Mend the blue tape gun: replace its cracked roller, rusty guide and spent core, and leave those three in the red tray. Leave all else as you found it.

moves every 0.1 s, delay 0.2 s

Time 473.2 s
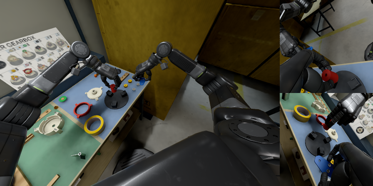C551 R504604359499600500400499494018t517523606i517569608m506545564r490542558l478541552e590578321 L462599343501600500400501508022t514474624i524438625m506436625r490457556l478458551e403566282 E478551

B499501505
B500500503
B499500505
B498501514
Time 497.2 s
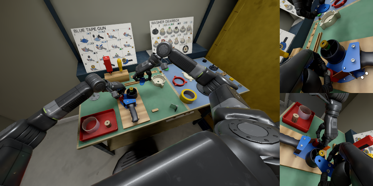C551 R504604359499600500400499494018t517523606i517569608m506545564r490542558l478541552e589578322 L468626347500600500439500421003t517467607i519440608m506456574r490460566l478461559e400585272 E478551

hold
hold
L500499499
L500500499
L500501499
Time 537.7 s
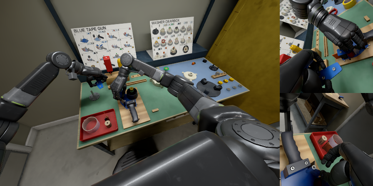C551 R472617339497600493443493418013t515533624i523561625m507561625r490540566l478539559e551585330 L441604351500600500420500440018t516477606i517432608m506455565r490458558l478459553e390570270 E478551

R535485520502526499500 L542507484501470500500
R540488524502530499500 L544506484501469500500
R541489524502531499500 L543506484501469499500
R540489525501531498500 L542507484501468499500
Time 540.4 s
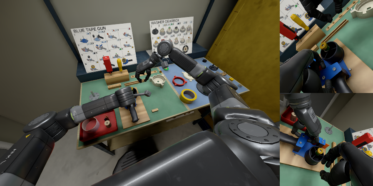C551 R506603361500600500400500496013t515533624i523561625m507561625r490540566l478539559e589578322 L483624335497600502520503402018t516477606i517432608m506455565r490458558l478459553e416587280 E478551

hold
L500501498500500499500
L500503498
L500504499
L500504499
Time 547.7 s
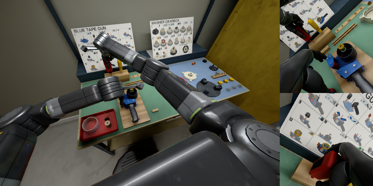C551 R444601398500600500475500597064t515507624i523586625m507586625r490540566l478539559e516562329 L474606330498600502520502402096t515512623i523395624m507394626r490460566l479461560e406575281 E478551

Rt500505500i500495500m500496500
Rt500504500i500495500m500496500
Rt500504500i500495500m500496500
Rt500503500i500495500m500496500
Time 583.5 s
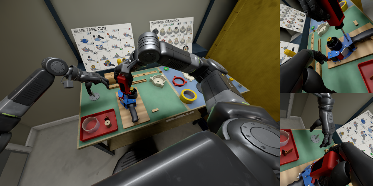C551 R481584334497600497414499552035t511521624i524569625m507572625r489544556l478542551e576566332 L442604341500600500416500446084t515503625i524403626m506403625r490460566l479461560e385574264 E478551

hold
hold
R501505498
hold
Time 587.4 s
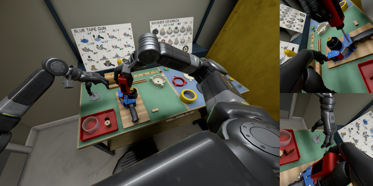C551 R481584333497600496413500549034t506520623i525567625m509572625r489544556l478542551e576566332 L442604341500600500416500446084t515503625i524403626m506403625r490460566l479461560e385574264 E478551

R501495500501483500500
R500495499500483500500
R500495498500485500500
R500495497500486500500t510552474i496472489
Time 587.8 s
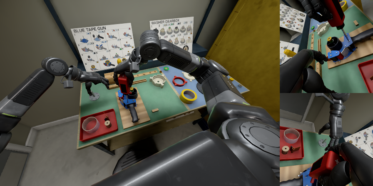C551 R482584333499600496404500527035t515520624i524569625m507571625r489544556l478542551e578566331 L442604340500600500416500446084t515503625i524403626m506403625r490460566l479461560e385574263 E478551

R500495498500487500500
R500496498500488500500t504552474m498479490
R500498499500489500500
R500499499500490500500t500552475m499481491
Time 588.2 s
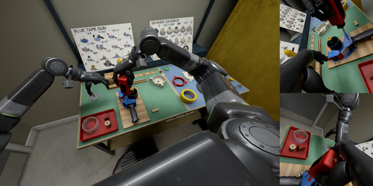C551 R482583333499600496400500507034t523519624i524570625m506568624r489544556l478542551e577567331 L442603340500600500416500446084t515503625i524403626m506403625r490460566l479461560e385574263 E478551

R500499499500491500500
R500498499500494500500t499552475
R500498499
Rt499552475i497472489
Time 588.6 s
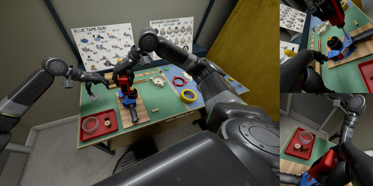C551 R482583333500600496400500493035t521519624i523570625m505568624r489544556l478542551e575568332 L442604340500600500416500446084t515503625i524403626m506403625r490460566l479461560e385574263 E478551

hold
hold
R500494499t504551476m500477490
R500489499
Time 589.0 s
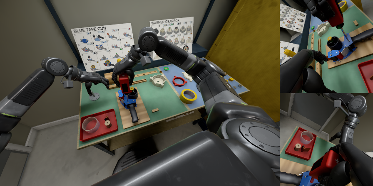C551 R482583333500600496400500492035t514520624i523570625m505571625r489544556l478542551e575568332 L442604340500600500416500446084t515503625i524403626m506403625r490460566l479461560e385574263 E478551

R500486498
R500486498500501499500
R503490499500507499500
R506495501500516500500m500475489
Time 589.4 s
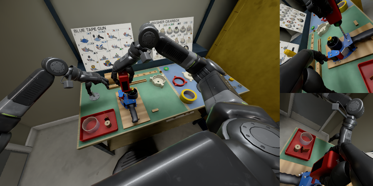C551 R482580333500600496400500492035t510521624i523569625m505572625r489544556l478542551e574566332 L442604340500600500416500446084t515503625i524403626m506403625r490460566l479461560e385574263 E478551

R509499502500523500500
R511499502499527500500
R512499502499529500500
R511499502500529500500
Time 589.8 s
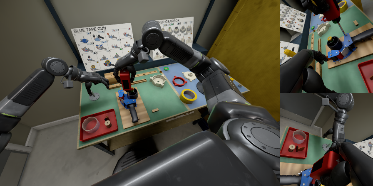C551 R484579334500600495401500516035t510521624i524569625m506572625r489544556l478542551e577564332 L442604340500600500416500446084t515503625i524403626m506403625r490460566l479461560e385574263 E478551

R510499502500529501500
R510499502500529501500
R509499501500525500500
R507498500500519500500
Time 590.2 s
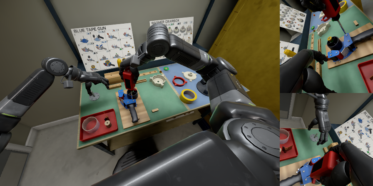C551 R489579335496600495417499555035t509521624i524569625m506572625r489544556l478542551e582563330 L442604340500600500416500446084t515503625i524403626m506403625r490460566l479461560e385574263 E478551

R504500500500511500500
R501502499
R500502499
hold
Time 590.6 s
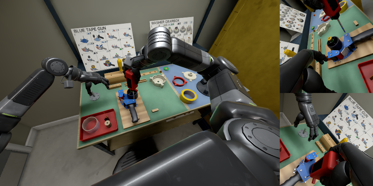C551 R491580336495600496432499573035t509521624i524569625m506572625r489544556l478542551e583562330 L442604340500600500416500446084t515503625i524403626m506403625r490460566l479461560e385574263 E478551

hold
hold
R498500498
R496502498t511550477
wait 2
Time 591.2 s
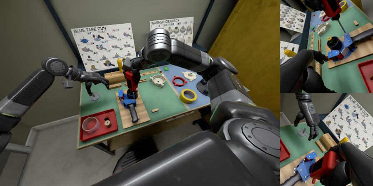C551 R491580336495600496431499573035t509521624i524569625m506572625r489544556l478542551e582563330 L442604340500600500416500446084t515503625i524403626m506403625r490460566l479461560e385574263 E478551

hold
R501498499
R501499500
hold
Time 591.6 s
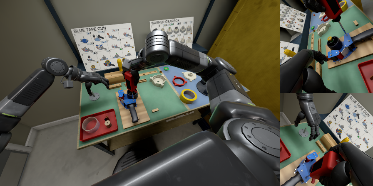C551 R490581336495600496431500573035t510521624i524569625m506572625r489544556l478542551e582563330 L442604340500600500416500446084t515503625i524403626m506403625r490460566l479461560e385574263 E478551

hold
hold
R500499499
R501502499
R501505499
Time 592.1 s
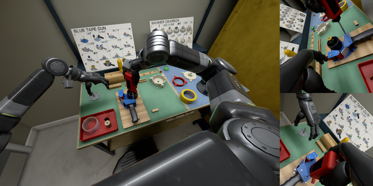C551 R490582336495600496431500573035t511521624i524569625m506572625r489544556l478542551e582563330 L442604340500600500416500446084t515503625i524403626m506403625r490460566l479461560e385574263 E478551

R500507499
R500509498
R500510498
R500508498
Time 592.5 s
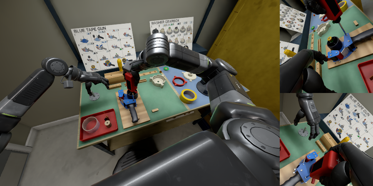C551 R490583337495600497431499573035t510521624i524569625m506572625r489544556l478542551e583564330 L442603341500600500416500446084t515503625i524403626m506403625r490460566l479461560e385574264 E478551

R500506499t511551476i497474491
hold
R500505499
R501504498
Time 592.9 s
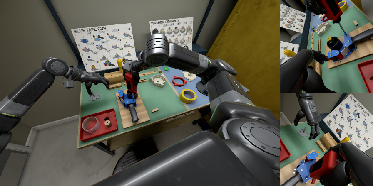C551 R490583337495600497431499573035t510521624i524569625m506572625r489544556l478542551e583564330 L441604341500600500416500446084t515503625i524403626m506403625r490460566l479461560e385574264 E478551

hold
hold
hold
hold
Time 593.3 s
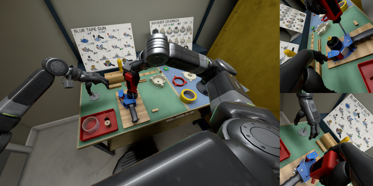C551 R490583337495600497431499573035t511521624i525569625m507572625r489544556l478542551e583564330 L442604341500600500416500446084t515503625i524403626m506403625r490460566l479461560e385574264 E478551

hold
hold
hold
R500504498
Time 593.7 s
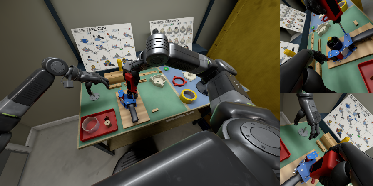C551 R490583337495600496431499573035t511521624i525569625m507572625r489544556l478542551e583564330 L442604341500600500416500446084t515503625i524403626m506403625r490460566l479461560e385574264 E478551

hold
hold
hold
R500504499
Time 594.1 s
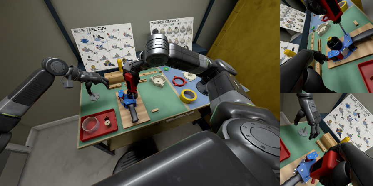C551 R490583337495600496431499573035t511521624i525569625m507572625r489544556l478542551e583564330 L441604341500600500416500446084t515503625i524403626m506403625r490460566l479461560e385574264 E478551

hold
hold
R501504498
hold
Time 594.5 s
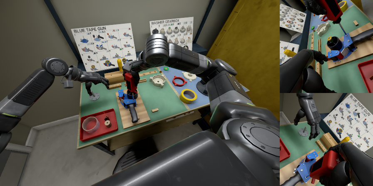C551 R490584337495600496431499573035t511521624i525569625m507572625r489544556l478542551e583564330 L441604341500600500416500446084t515503625i524403626m506403625r490460566l479461560e385574264 E478551

hold
R500505498
R500504498
hold
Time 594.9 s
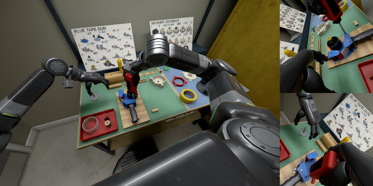C551 R490584337495600496431499573035t511521624i525569625m507572625r489544556l478542551e583564330 L441604341500600500416500446084t515503625i524403626m506403625r490460566l479461560e385574264 E478551

hold
hold
hold
hold
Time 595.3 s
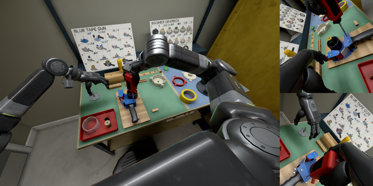C551 R490584337495600496431499573035t511521624i525569625m507572625r489544556l478542551e583565330 L441604341500600500416500446084t515503625i524403626m506403625r490460566l479461560e385574264 E478551

R500505498
hold
R501504498
hold
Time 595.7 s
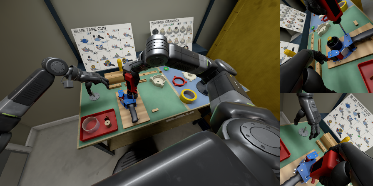C551 R490584337495600497431499573035t511521624i525569625m507572625r489544556l478542551e583565330 L441604341500600500416500446084t515503625i524403626m506403625r490460566l479461560e385574264 E478551

hold
R500504499
hold
R500504498
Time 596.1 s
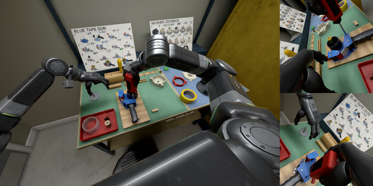C551 R490584337495600496431499573035t511521624i525569625m507572625r489544556l478542551e583565330 L441604341500600500416500446084t515503625i524403626m506403625r490460566l479461560e385574264 E478551

hold
hold
hold
hold
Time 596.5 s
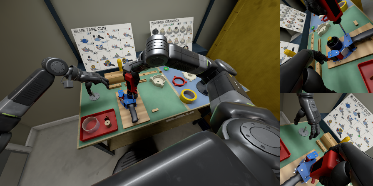C551 R490584337495600496431499573035t511521624i525569625m507572625r489544556l478542551e583565330 L441604341500600500416500446084t515503625i524403626m506403625r490460566l479461560e385574264 E478551

R501505498
hold
hold
Rt509550476i495473490
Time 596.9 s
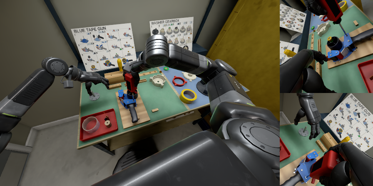C551 R490584337495600497431499573035t511521624i525569625m507572625r489544556l478542551e583565330 L441604341500600500416500446084t515503625i524403626m506403625r490460566l479461560e385574264 E478551

hold
hold
R501504499
hold
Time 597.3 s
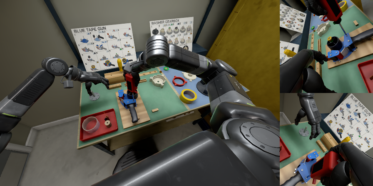C551 R490584337495600496431499572034t507521623i522569625m507572625r489544556l478542551e583565330 L442604341500600500416500446084t515503625i524403626m506403625r490460566l479461560e385574264 E478551

Rt516551476i498475490r501499500
hold
hold
R501500500501495498500
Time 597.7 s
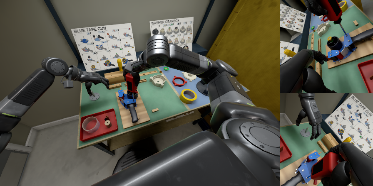C551 R490584336494600495430499571034t505521623i522567625m507572625r489544556l478542551e584565329 L442604341500600500416500446084t515503625i524403626m506403625r490460566l479461560e385574264 E478551

R501497500501487498500t518551476
R501496500501483499500
R500496499501483499500
R500495498501483500500
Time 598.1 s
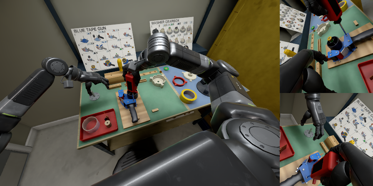C551 R490584336496600494421500562035t509520624i522569625m506572625r490543556l478542551e585565329 L442604341500600500416500446084t515503625i524403626m506403625r490460566l479461560e385574263 E478551

R499495497501484500500
R499496498501486500500
R499498498500487500500t505552475i499473490m500478490
R499498499500488500500
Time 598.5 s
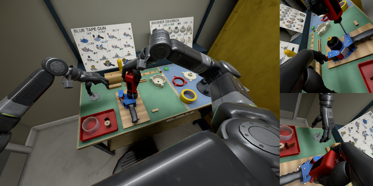C551 R490583336497600495409500542035t517519624i521570625m506569625r490543556l478542551e586565328 L442603340500600500416500446084t515503625i524403626m506403625r490460566l479461560e385574263 E478551

R499498499500488500500
R500498499500489500500t504552475
R500498498500491500500
hold
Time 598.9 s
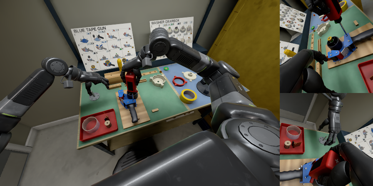C551 R490583336498600494403500525035t515519624i523569625m507570625r490543556l478542551e586566328 L442604340500600500416500446084t515503625i524403626m506403625r490460566l479461560e385574263 E478551

hold
R500498499
hold
R500497499t508551476
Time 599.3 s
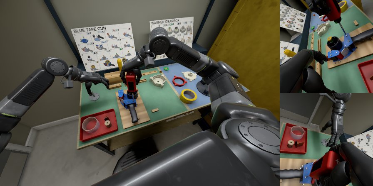C551 R490583336499600494402500519035t511520624i523569625m508571625r490543556l478542551e585566328 L442604340500600500416500446084t515503625i524403626m506403625r490460566l479461560e385574263 E478551

R500493499
R500489498
R500487498
R499486500
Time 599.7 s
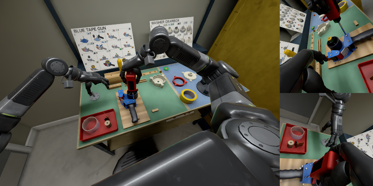C551 R490582336499600494402500519035t510520624i523569625m508571625r490543556l478542551e585566328 L442604340500600500416500446084t515503625i524403626m506403625r490460566l479461560e385574263 E478551

R496481504500502500500
R491478510500506500500
R482484523500514500500
R474493535500521500500
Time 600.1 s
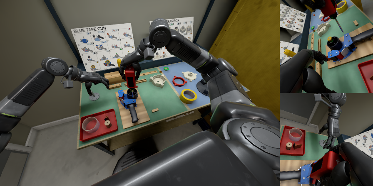C551 R489576337498600494402500521035t509520624i523569625m508572625r490543556l478542551e583563330 L442604340500600500416500446084t515503625i524403626m506403625r490460566l479461560e385574263 E478551

R469498541500525500500
R468498543501526500500
R468499542501526500500e466491509
R468499542501526501500e462489508
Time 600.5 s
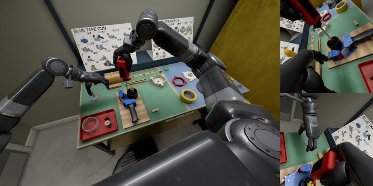C551 R478574352497600494412500548035t509520624i523569625m508572625r490543556l478542551e573560334 L442604340500600500416500446084t515503625i524403626m506403625r490460566l479461560e385574263 E478551

R468498542501526501500
R468498543501526500500
R468498543501526500500
R468498543502526500500
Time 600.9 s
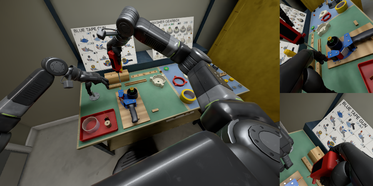C551 R465574370495600495435500576035t509520624i523569625m508572625r490543556l478542551e557556337 L442603340500600500416500446084t515503625i524403626m506403625r490460566l479461560e385574263 E478551

R468499542502526500500t512551476i497475490m497475489
R469499541502525501500
R474503534502521501500
R481509525502516500500
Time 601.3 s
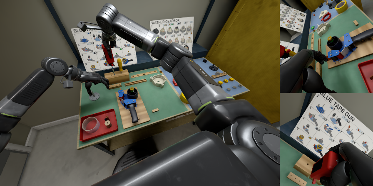C551 R452574388494600498467500594035t509520624i522569625m506572625r490543556l478542551e536551336 L442603340500600500416500446084t515503625i524403626m506403625r490460566l479461560e386574263 E478551

R490515516501510500500
R496517508501506500500
R501512503t508551476i499473490m501476490
hold
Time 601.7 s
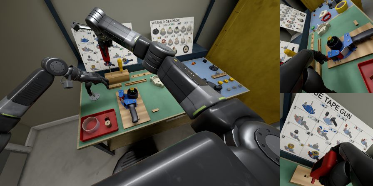C551 R445579398494600499486500599035t511520624i521570625m504571625r490543556l478542551e518548331 L442603340500600500416500446084t515503625i524403626m506403625r490460566l479461560e386574263 E478551

hold
R501497499
hold
hold
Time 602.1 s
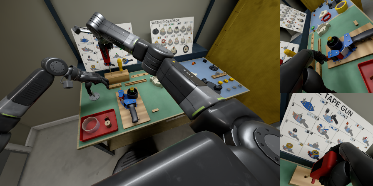C551 R445581398494600500488499599035t510520624i523569625m505571625r490543556l478542551e517549331 L442603340500600500416500446084t515503625i524403626m506403625r490460566l479461560e386574263 E478551

hold
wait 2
R503498498t508551476i497474490
hold
hold
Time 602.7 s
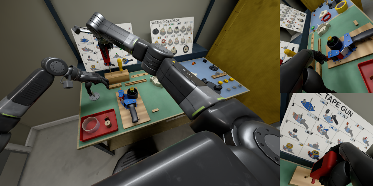C551 R445581398494600500487499599035t510520624i523569625m505571625r490543556l478542551e517549330 L442603340500600500416500446084t515503625i524403626m506403625r490460566l479461560e386574263 E478551

R501497499
hold
R500498499
R500501499500501501500
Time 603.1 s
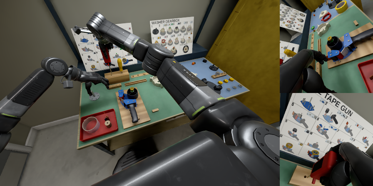C551 R445581398494600500488499599035t509520624i522569625m505572625r490543556l478542551e517549331 L442603340500600500416500446084t515503625i524403626m506403625r490460566l479461560e386574263 E478551

R500503500501501502500
R500504500501501502500
R501504500500501501500
R501504499
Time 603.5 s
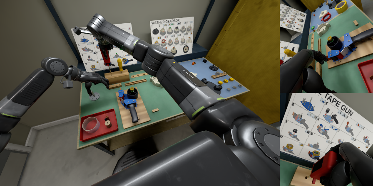C551 R445583399492600501488498599035t509520624i522569625m505572625r490543556l478542551e517550331 L442603340500600500416500446084t515503625i524403626m506403625r490460566l479461560e386574263 E478551

R501504498
R501503498
R502501499
R502499499
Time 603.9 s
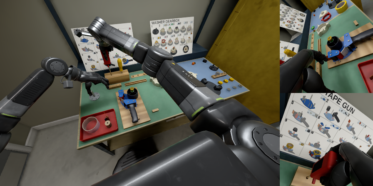C551 R444585399492600501489498599035t509520624i522569625m505572625r490543556l478542551e517552331 L442603340500600500416500446084t515503625i524403626m506403625r490460566l479461560e386574263 E478551

hold
hold
R502506499e500501500
R501516499e500505500
R502522499
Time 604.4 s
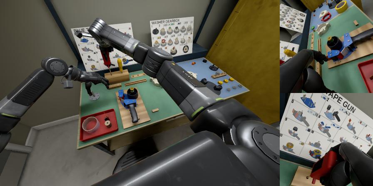C551 R444586399492600501489498599035t509520624i522569625m505572625r490543556l478542551e517552331 L442603340500600500416500446084t515503625i524403626m506403625r490460566l479461560e386574263 E478551

R502523499
R502521499
R501519498t505540486i499480493m500481492
R501511498t501514497i500493498m500493498
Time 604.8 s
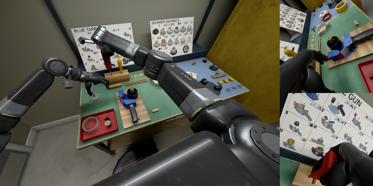C551 R444595399492600501489498599035t509520624i522569625m505572625r490543556l478542551e518556331 L442604340500600500416500446084t515503625i524403626m506403625r490460566l479461560e386574263 E478551

Rt500499500i500501500m500501500
Rt501499500i499502500
Rt501499500i499502500m499502500
Rt501499500i500502500m500502500
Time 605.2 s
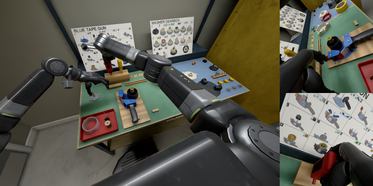C551 R444601399492600501489498599037t508519624i523570625m506573625r490543556l478542551e519559331 L442603340500600500416500446084t515503625i524403626m506403625r490460566l479461560e386574263 E478551

Rt502495499i500505500m500505500r500499501l500499501
Rt504491500i501511500m501510500r500499502
Rt504489500i501515500m501514500r500498506l500499504
Rt504488501i501517500m501517500r500499504l501499504
